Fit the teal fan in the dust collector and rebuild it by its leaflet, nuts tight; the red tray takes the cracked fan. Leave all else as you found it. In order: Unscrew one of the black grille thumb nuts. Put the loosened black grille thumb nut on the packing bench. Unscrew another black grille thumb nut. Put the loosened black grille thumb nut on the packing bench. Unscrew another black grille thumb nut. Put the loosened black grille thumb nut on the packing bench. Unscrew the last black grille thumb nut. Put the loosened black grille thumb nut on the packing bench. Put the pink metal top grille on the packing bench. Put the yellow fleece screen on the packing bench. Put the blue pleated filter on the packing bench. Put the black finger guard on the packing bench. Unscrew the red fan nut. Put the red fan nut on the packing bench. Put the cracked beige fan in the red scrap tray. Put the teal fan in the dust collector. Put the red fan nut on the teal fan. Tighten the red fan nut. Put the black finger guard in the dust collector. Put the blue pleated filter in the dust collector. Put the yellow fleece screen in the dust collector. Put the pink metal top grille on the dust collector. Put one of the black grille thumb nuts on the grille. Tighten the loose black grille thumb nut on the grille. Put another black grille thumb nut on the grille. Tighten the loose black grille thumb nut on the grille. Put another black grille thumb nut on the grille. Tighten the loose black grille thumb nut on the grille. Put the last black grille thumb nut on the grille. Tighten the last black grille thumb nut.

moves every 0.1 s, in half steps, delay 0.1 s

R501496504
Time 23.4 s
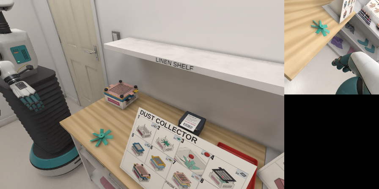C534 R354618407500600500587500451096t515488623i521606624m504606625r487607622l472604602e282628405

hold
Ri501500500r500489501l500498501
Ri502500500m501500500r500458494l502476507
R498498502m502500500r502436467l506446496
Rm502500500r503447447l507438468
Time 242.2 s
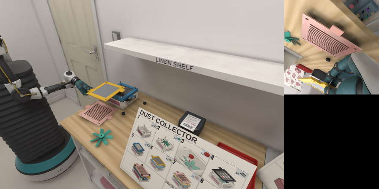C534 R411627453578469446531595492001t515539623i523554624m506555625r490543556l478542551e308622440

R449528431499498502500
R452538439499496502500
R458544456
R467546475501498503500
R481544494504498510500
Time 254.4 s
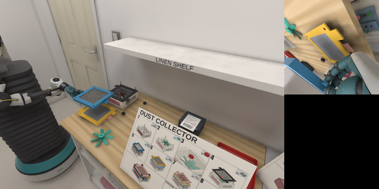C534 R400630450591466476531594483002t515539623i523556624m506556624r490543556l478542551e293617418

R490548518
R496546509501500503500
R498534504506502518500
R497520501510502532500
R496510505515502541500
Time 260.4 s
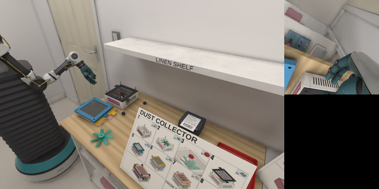C534 R410627489576540449489586550020t515530624i524564625m506565625r490540566l479539559e320618466

hold
R498502499
R498514499e502518496
R496532500e502538496
R496548500e501552498
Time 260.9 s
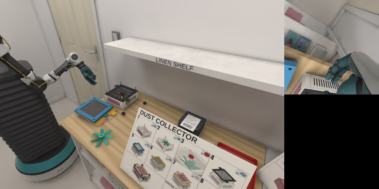C534 R410630489576540449489586550020t515530624i524564625m506565625r490540566l479539559e320619466

R497552501e502552496
R499550502e502550496
R497542501e503548497
R498536499e505546498
R498530499e507544499
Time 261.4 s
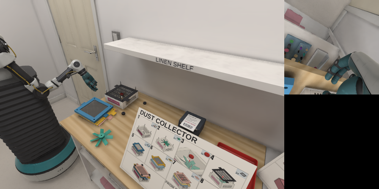C534 R410643489576540449489586550020t515530624i524564625m506565625r490540566l479539559e320632466

R499520502e512542503
R499504502
hold
hold
hold
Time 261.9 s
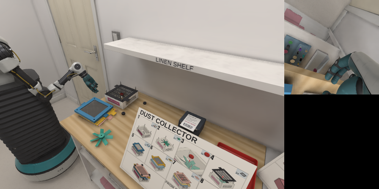C534 R410647489576540449489586550020t515530624i524564625m506565625r490540566l479539559e321640467

hold
R522498514484494496500m500499500
R549496529467486491500t501503500i500498500m500498500
R575494544452478486500t500501500
R587494552443474485500t501506499i499496499m500497499r500500499l500500499
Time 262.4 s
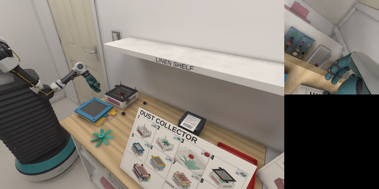C534 R417646493580530448490592537018t515531624i524564625m506564625r490540566l479539559e323638471

R588494550443472485500t500499500i500499500m501500500r499500500l501500500
R577492543450474485500t500506499i499497499m500497499r500500499l500500499
R560494534460480487500t500497501i500501501m500501501r500500501l500500501
R544494525472486490500t500507498i500497499m499497499r500500499l500500499
R521496513484490496500t500497501i501501501m500501501r500500501l500500501
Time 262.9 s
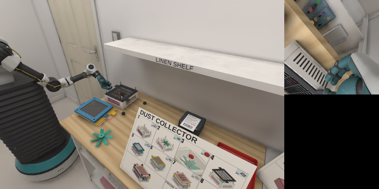C534 R437644504591499459498600493013t515534624i523561625m506562625r490540566l478539559e332630484

R507494505494496498500t500498501
R498496499498498499500m500501501
hold
hold
R511498494498500495500
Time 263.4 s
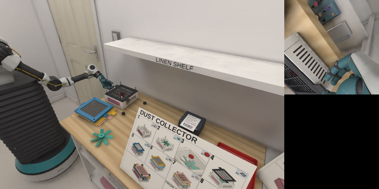C534 R439644505592496462500599488015t515532625i524562626m506562626r490540566l478539560e333628486

R524500489495498487500
R529500488495498487500
R522500490494498489500
R519498491496498490500
R516500492496498490500
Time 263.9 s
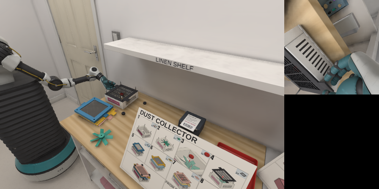C534 R445644503592487463508599485015t515532625i524562626m506562626r490540566l478539560e336627484

R510496496
R503496499499498497500
Ri500501500
Rt500505499i499498499m500498499
Rt501512497i499494498m500495498r500500498l501500498
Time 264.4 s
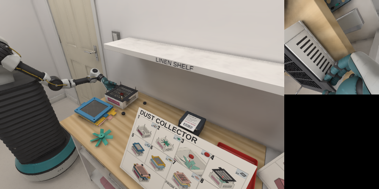C534 R447645502592482465513598483015t515532625i524561625m506562626r490540566l478539560e337627483

Rt501517495i499492498m500492497r500500497l501500497
Rt502519493i499490497m500491496
R496498500t502516493r500500497l501500497
Rt501516494i498490497m500494498r500500497
Rt501516493l500500498
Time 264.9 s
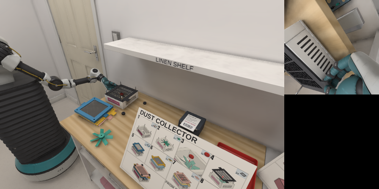C534 R448644502592482465513598483000t516541622i524556624m506555623r490540562l479539556e338627483

Ri498490496r500500497l500500498
Rt502518493i498490496m499494498l500500498
Rr500501497l500501498
hold
hold
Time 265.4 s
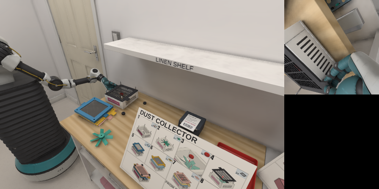C534 R447645502592482465513598483000t516541623i523556625m506554624r491540559l479540553e338627483

R498488499490500492500m500494497r499501498l500501498
R498478499482500486500
R498464499483500489500
R498456499t501518492i499489496r500502499l500501499
R498454499
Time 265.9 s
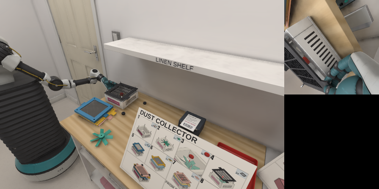C534 R447640502590473467518595474000t516540623i523556625m506554624r490541556l478541551e338627483

R498456499
R498456499
R496460498501500498500
R497474501
R497488501500500500500
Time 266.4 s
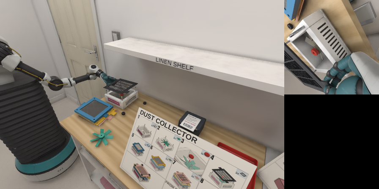C534 R447630502590473467519595475000t516540623i524556625m506554624r490543556l478542550e338627483

hold
hold
R477486484500498500500
R453478467
R438472452500498500500
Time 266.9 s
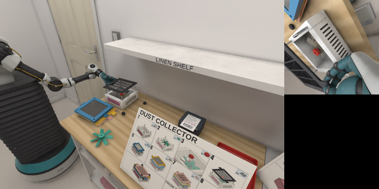C534 R445629500591474467518595475000t516540623i524556625m506554624r490543556l478542550e337628482

R432472445501498498500
R429476442501496498500
R430482440500496500500
R431488436500496500500
R434494435500496500500
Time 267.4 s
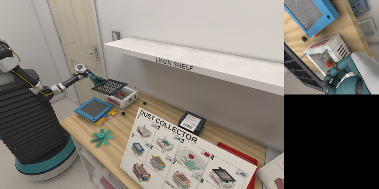C534 R428624485592475471519596477000t516540623i524556625m506554624r490543556l478542550e323639468

R434502435501496498500
R435508434501496498500
R436518434500494500500
R439524438502492501500
R442526452502492501500
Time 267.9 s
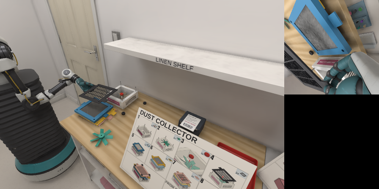C534 R411627469594476476519596479000t516540623i524556625m506554624r490543556l478542550e309643446

R447528467502492501500
R465536485502494501500
R484542496
R495546502500500500500
R494546504502500505500
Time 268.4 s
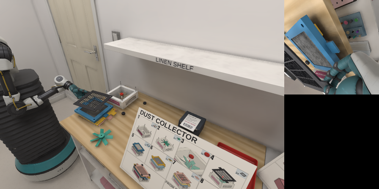C534 R403637463595477480520596482000t516540623i524556625m506554624r490543556l478542550e297642431

R494534504510502517500
R494524504517504531500
R496514505522504540500
R496510505522504540500
R498506504521502539500
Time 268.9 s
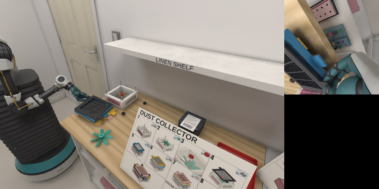C534 R401646463597502476497600495000t516541623i524556625m506554624r490543556l478542550e299642433

R498506504519500536500t500513495i498491497m500496498
R499502502514500523500t500504499i499497499m500498499
R497500501t500498500i500501500m500500499
Rt501497500i500503500m500502500
hold
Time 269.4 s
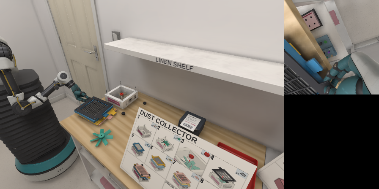C534 R401648463594524477477597506002t516539623i524556625m506556624r490543556l478542550e310639427

Rm500501500
Rt500499500i500503500m500503500
R499496502t500499500
Rt500499500m500502500
hold
Rt500496500i500503500m500503500r500499502l500499501
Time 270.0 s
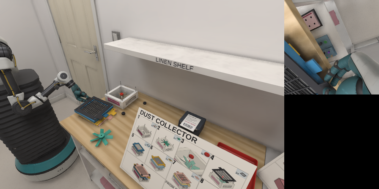C534 R401648464594524477477597506009t516536623i524560625m506559624r490543556l478542550e310639428

Rt499495500i500504500m500504501r500497503l501498505
Rt499495501m500504501r500498506l500498504
R497496501t499496501m500503501r500499504l501498506
hold
Rr500500502l501499504
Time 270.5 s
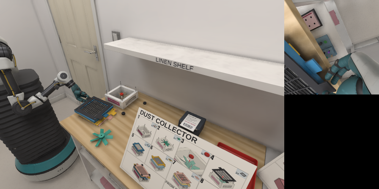C534 R401648464594524477477597506019t515530624i524564625m506564625r490541561l478539556e310639428

Rr500500502
Rr500500502
Rr500500502
Rr500500502
R488496504r500500502
R468494508
R453488515503504499500
R449480522507508499500
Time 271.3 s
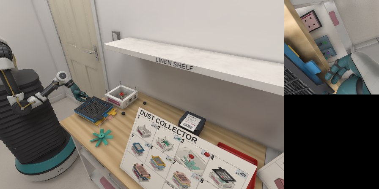C534 R399648464594524477477597506020t515529624i524564625m506564625r490540565l479539559e307640429

R470470531524522495500
R505464539542540492500
R532460544555554488500
R541460543560558486500
R537458541560562486500
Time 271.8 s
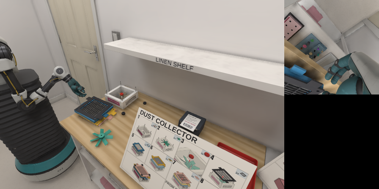C534 R394642470589527464484594531020t515529624i524564625m506564625r490540566l479539559e306644445

R529458538556562486500
R528460538556564486500
R526462537554564486500
R526462537554564486500
R525462539554566486500
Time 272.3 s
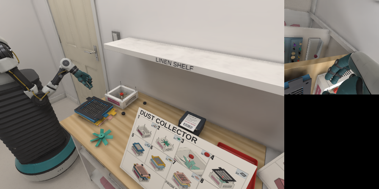C534 R403632480562545436530562573020t515529624i524564625m506564625r490540566l479539559e319641459

R527462539554566486500
R528460542553566488500
R528458542552566489500
R529456540554566490500
R528458536549560492500
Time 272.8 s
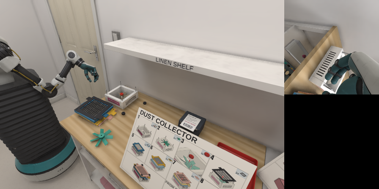C534 R409624491529572437576523561020t515529624i524564625m506564625r490540566l479539559e331634474

R525460528544552494500
R516470520529536497500
R505484509514518497500
hold
hold
